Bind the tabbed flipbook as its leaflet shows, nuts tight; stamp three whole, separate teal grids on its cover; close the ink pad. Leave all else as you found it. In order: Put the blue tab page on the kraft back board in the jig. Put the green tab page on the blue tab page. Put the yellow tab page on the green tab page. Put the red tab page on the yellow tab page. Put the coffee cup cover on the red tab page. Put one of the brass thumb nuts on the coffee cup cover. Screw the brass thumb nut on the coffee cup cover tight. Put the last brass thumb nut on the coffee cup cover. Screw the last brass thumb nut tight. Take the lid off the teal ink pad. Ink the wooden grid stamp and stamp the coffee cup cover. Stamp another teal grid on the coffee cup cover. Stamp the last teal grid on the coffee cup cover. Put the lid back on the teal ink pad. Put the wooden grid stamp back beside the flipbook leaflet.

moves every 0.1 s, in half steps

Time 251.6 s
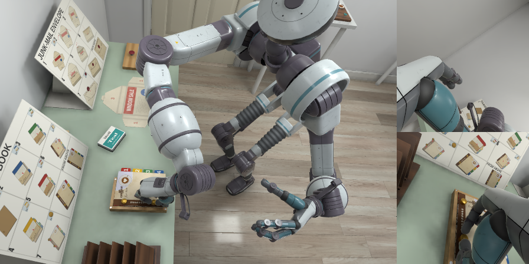C554 R500736342499600500404499529003t521540633i527571636m509554580e489662442 L578685326405492531530513595119t521513652i530370654m506370654e692774396

R503502500501534499500t505515493m500502498
R503502500500520500500
hold
hold
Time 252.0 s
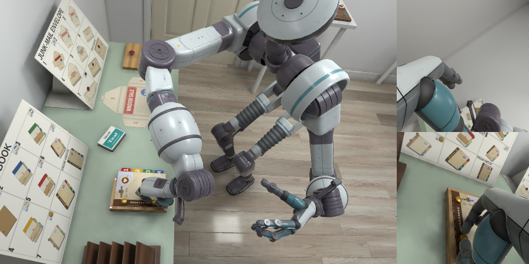C554 R500736342499600500409500541003t520540633i527571636m509556578e492664439 L577685326405492531530513595119t521513652i530370654m506370654e692774396

hold
Rt504509496i501490494
Rt501502499i500498499
Rt500499500i500501500
hold
Rt500498500i500501500
Rt500498500i500501500
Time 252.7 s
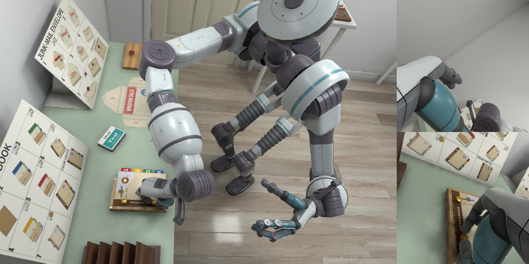C554 R500736342500600500409500541004t520540633i527572636m509556578e492664438 L578685326405492531530513595119t521513652i530370654m506370654e692774396

Rt500495500i500505500
Rt502494500i499511499m500499506
Rt503496500m500498509
Rt503500500i499504499m500498509
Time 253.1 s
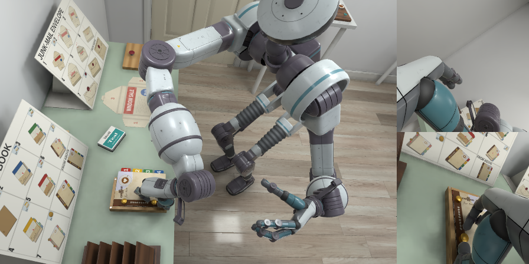C554 R500736342500600500409500541014t522534633i526582635m509555584e492664438 L578685326405492531530513595119t521513652i530370654m506370654e692774396

Rt502502500i500499500m500500507
Rm500500506
hold
hold
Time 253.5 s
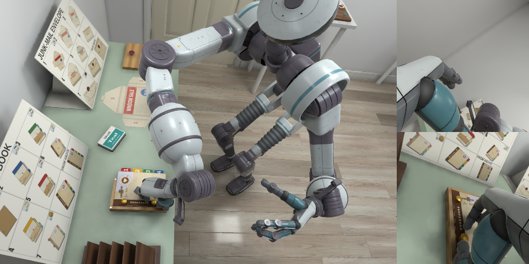C554 R500736342500600500409500541012t524536633i526581635m509554592e492664438 L578685326405492531530513595119t521513652i530370654m506370654e692774396

R500492500
R500482500500496500500
R500476500500478500500
R500478500500460500500e484454526
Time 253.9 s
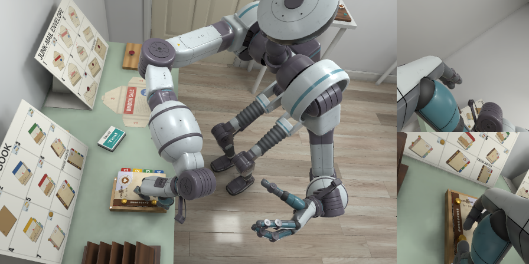C554 R500733342499600500407499536012t524536633i526581635m509554593e491662439 L578685326405492531530513595119t521513652i530370654m506370654e692774396

R499480501500446500500e477438540
R499482501500442500500e476442544
R499484501499446499500e472468549
R499488501499456499500e475482543
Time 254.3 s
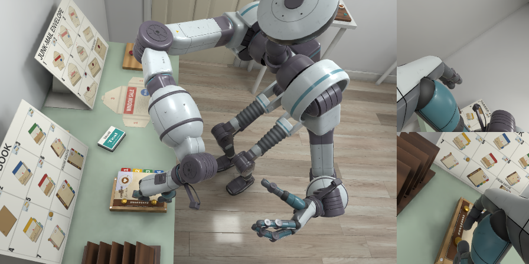C554 R500730342499600501400499499012t524536633i526581635m509554593e487652447 L578685326405492531530513595119t521513652i530370654m506370654e692774396

R499492501499474499500
hold
hold
hold
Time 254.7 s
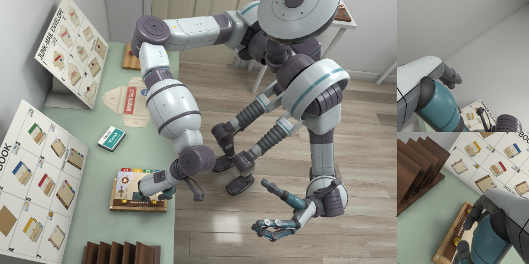C554 R500729342499600500401499487012t524536633i526581635m509554593e485651451 L578685326405492531530513595119t521513652i530370654m506370654e692774396

hold
Rt500499502i499501503
Rt501491510i497511512
Rt501476519i496529519
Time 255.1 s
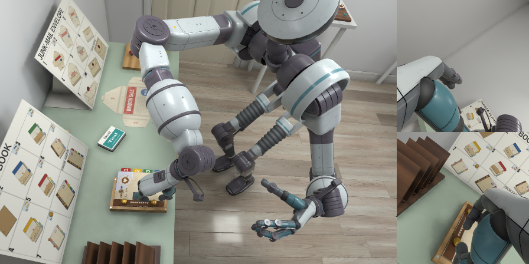C554 R500729342500600500401500487021t524530640i524589645m509554593e485651451 L578685326405492531530513595119t521513652i530370654m506370654e692774396

Rt499460517i497540514
Rt499465509i499533504
Rt497475500i500515499
Ri500506498
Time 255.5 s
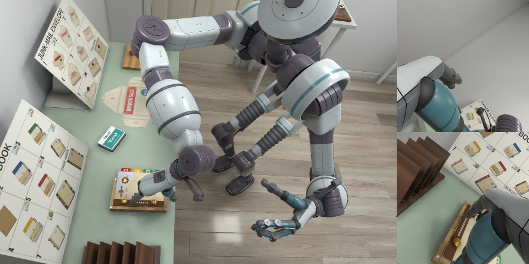C554 R500729342500600500401500487082t522488653i522627654m509554593e485651451 L578685326405492531530513595119t521513652i530370654m506370654e692774396

hold
hold
hold
hold
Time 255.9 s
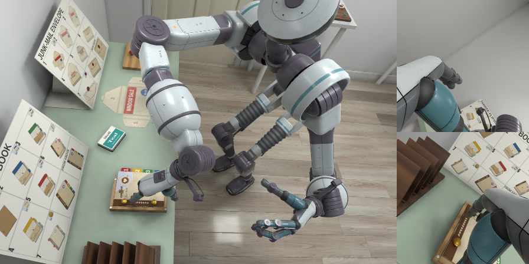C554 R500729342500600500401500487085t521487652i521629653m509554593e485651451 L578685326405492531530513595119t521513652i530370654m506370654e692774396

hold
Rt500507501i500492502
R500502500t500510502i500488502
Rt500512501i500486501
Rt500511500i500489500
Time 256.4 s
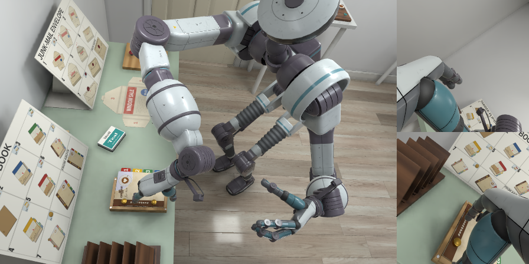C554 R500729342500600500401500487069t521496653i522617655m509554593e485651451 L578685326405492531530513595119t521513652i530370654m506370654e692774396

Rt500511500i500490500
Rt500511500i500490500
Rt500511500i500489500
Rt500511500i500489500
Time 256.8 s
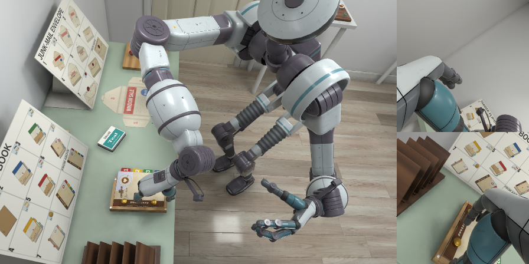C554 R500729342500600500401500487051t521508653i522605654m509554593e485651451 L578685326405492531530513595119t521513652i530370654m506370654e692774396

Rt500511500i500489500
Rt500510500i500489500
Rt500509500i501490500
Rt500509500i501490500
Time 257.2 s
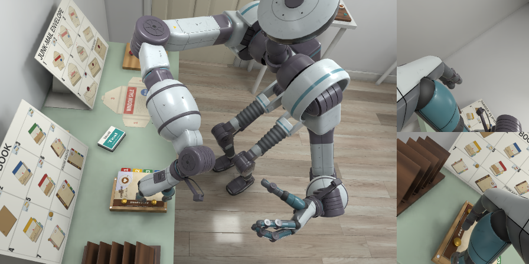C554 R500729342500600500401500487029t521523653i522590655m509554593e485651451 L578685326405492531530513595119t521513652i530370654m506370654e692774396

Rt500509500i501496500
Rt500509500i500496500
Rt500501500i500497500
Rt501508498i502488498m500500498
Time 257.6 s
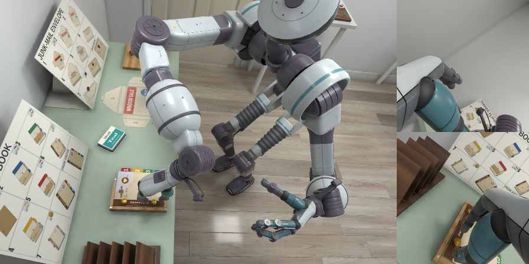C554 R500729342500600500401500487017t521532653i523584655m509554593e485651451 L578685326405492531530513595119t521513652i530370654m506370654e692774396

Rt500501500i500499500m500500501
Rt500504499i500497499m500500501
Rt501511498i501492498m500500497
Rt500499501i500502501m500501500
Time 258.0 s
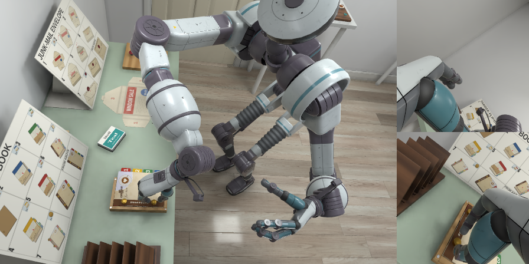C554 R500729342500600500401500487007t522538652i524577653m509554592e485651451 L578685326405492531530513595119t521513652i530370654m506370654e692774396

R499502499t500503500i500498500m500500499
Rt499494502i499507502m500500502
R500502500
hold
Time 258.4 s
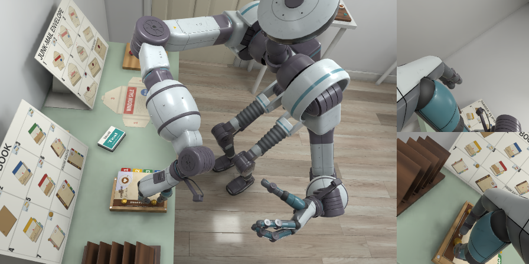C554 R500729342500600500401500487011t522536653i523580655m509554592e485651451 L578685326405492531530513595119t521513652i530370654m506370654e692774396

R500502500t500498500
hold
R500502500
R500502500
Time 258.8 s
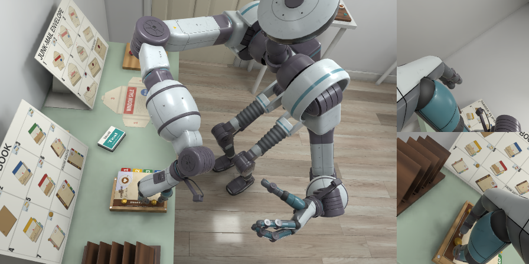C554 R500729342500600500401500487013t521534653i523581655m509554592e485651451 L578685326405492531530513595119t521513652i530370654m506370654e692774396

hold
R500502500
R500502500
hold
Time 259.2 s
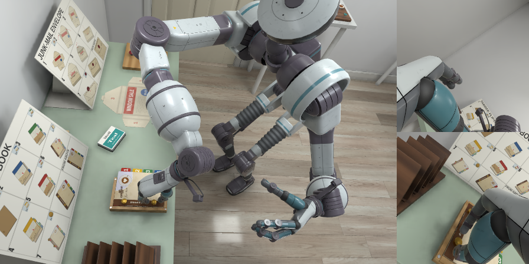C554 R500730342500600500401500487014t521534653i523581655m509554592e485651451 L578685326405492531530513595119t521513652i530370654m506370654e692774396

R500502500
R500502500
hold
R500502500
hold
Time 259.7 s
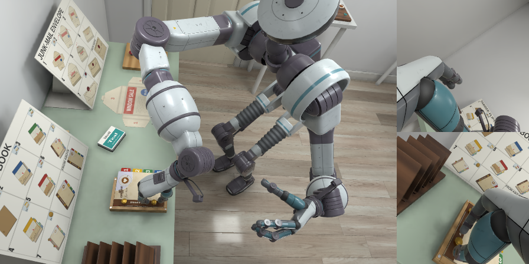C554 R500730342500600500401500487014t521534653i523581655m509554592e485652451 L578685326405492531530513595119t521513652i530370654m506370654e692774396

R500502500
R500502500
hold
R500502500
R500502500
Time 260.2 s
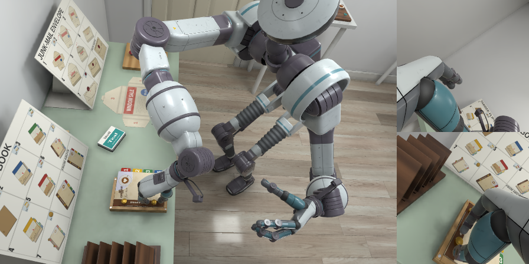C554 R500731342500600500401500487014t521534653i523581655m509554592e485652450 L578685326405492531530513595119t521513652i530370654m506370654e692774396

hold
R500502500
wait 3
R500502500
R501504499
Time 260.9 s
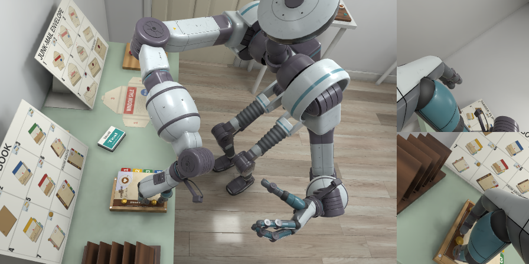C554 R500731342500600500401500487014t521534653i523581655m509554592e485652450 L578685326405492531530513595119t521513652i530370654m506370654e692774396

R501506499
hold
R500500500
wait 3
Ri499501500
hold
Rt500501500i500499500
Rt500505500i501495500
R499500499t500506500i501494500
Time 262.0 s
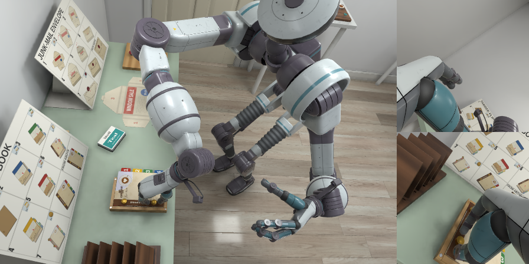C554 R500732342500600500401500487010t521537653i523579655m509554592e485652450 L578685326405492531530513595119t521513652i530370654m506370654e692774396

Rt500506500i501494500
Rt500505500i501494500
R500498500t500500499i500494500
Rt500502499i500498499
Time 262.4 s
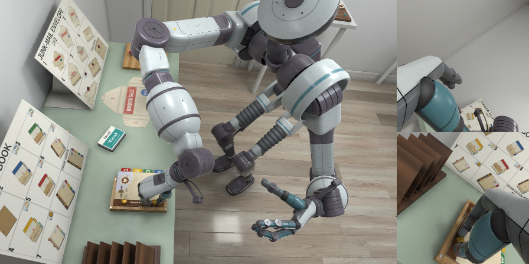C554 R500731342500600500401500487005t521539653i524574656m509554592e485652450 L578685326405492531530513595119t521513652i530370654m506370654e692774396

R500500500500504500500t501512497i502489496m500500498
R500502500500510500500t502522494i503481493m500499496
R501500499501514501500t503527490i504476490
R500502500501516501500t503523491i504478491m500500496
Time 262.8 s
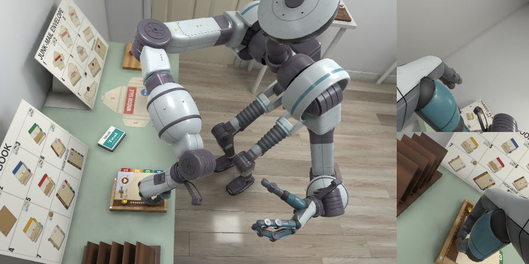C554 R500730342499600500400499495000t522549651i525565653m509553589e486652449 L578685326405492531530513595119t521513652i530370654m506370654e692774396

R500508500501518499500t502514495i503487495m500500496
R501508501501518499500i502486494m500500496
R503508500500518500500t502516495i502485494m500500496
R503508500501516501500t502516494i502485493m500500496
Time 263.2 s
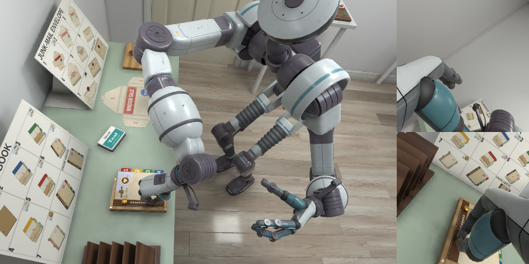C554 R500730342499600499400499507000t520550651i525565653m509554584e487653446 L578685326405492531530513595119t521513652i530370654m506370654e692774396

R503508500501516499500t503517493i503484493m500500496
R503508500501518499500i503483492m500501497
R503508500500516500500t504517493m500501498
R503508500501510501500m500502498
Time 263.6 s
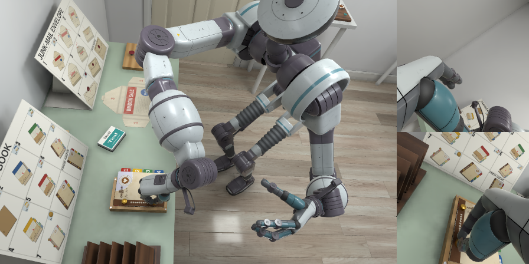C554 R500730342499600499402499518000t519550651i525565653m509555580e489654443 L578685326405492531530513595119t521513652i530370654m506370654e692774396

R503508500501506499500e502514496
R503508500501506499500e500518497
R503508503501506499500e502518493
R504508502500506500500e503514492
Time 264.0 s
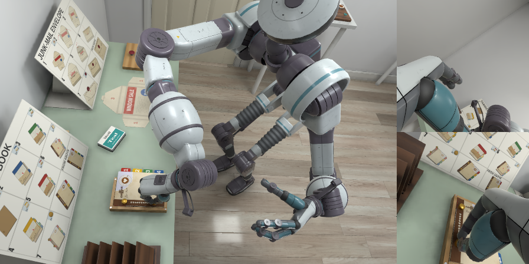C554 R500730342499600500402499521000t519550651i525565653m509556579e489656443 L578685326405492531530513595119t521513652i530370654m506370654e692774396

R504508502501506499500e502514496
R503508500501506499500e502516496
R503508500501506499500e502516496
R503508500500506500500e502514496
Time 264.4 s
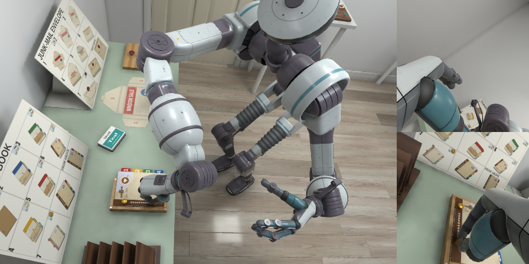C554 R500730342499600500403499525000t519550651i525565653m509556579e490658442 L578685326405492531530513595119t521513652i530370654m506370654e692774396

R503508500500506500500e502516496
R503508500501506499500
R503508500501510499500
R503508500501514499500
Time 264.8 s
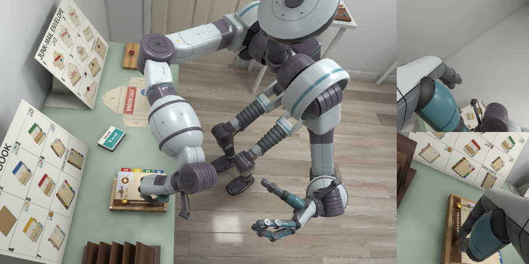C554 R500730342499600500405499530000t519550651i525565653m509556579e490660441 L578685326405492531530513595119t521513652i530370654m506370654e692774396

R503508500500516500500
R503508500500516500500
R503508500500514500500
hold
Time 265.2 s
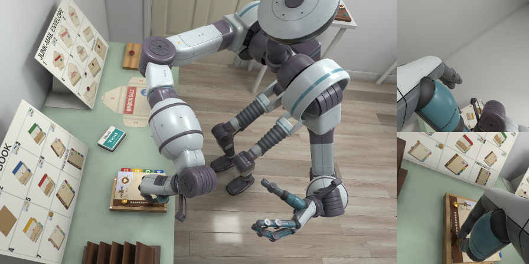C554 R500730342499600500408499539000t518550651i525564652m509556579e492661439 L578685326405492531530513595119t521513652i530370654m506370654e692774396

hold
R500500500500500500500
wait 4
Rt505515495i503486494m500499501
Rt504504498i501497498m500500502
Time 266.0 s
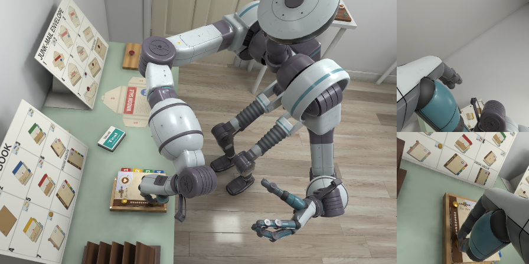C554 R500730342499600500408499540000t519550651i526564653m509556579e492661439 L578685326405492531530513595119t521513652i530370654m506370654e692774396

Rt503490502i498511502m500500507
Rt502484502i497517502m500498511
hold
Rt500489502m500500506
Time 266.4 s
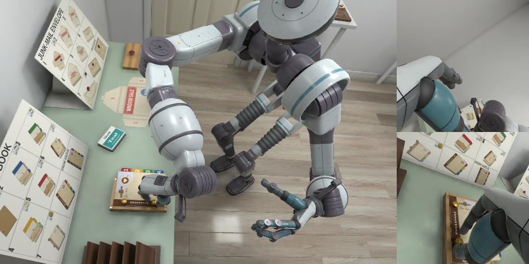C554 R500730342499600500408499540011t522535653i524580654m509554590e492661439 L578685326405492531530513595119t521513652i530370654m506370654e692774396

Rt499497500m500500503
hold
Rt500501500
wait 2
R501494499t500496500i499504500 L486504508494504497500t500497501i500503501m500503500
R503484500501500499500t500493500i498507500 L468508519489508494500t500494501i500506501m500507500
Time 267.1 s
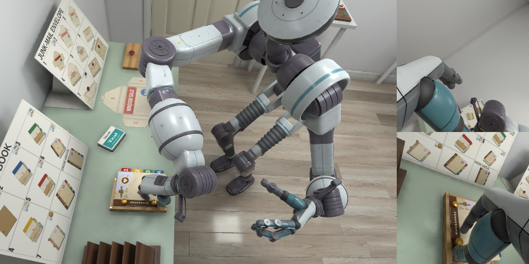C554 R500730342499600500408499540014t521533653i523582655m509554592e492661439 L577685326405493532531514594119t521513652i530371654m506370654e692774396

R500466508500500500500t500490500i498510500 L439516535479516489500t500491501i500509501m500510500
R491456522496500501500t500489500i499511500 L418520547469522485500t500490500i500510500m500510500
R476466553487500507500t500489500i499511500e463440562 L403524558464526482500t500490500i500510500m500510500
R462484582480500508500t501489500i500511500e450414593 L398524560462526480500t500498500i500501500m500501500
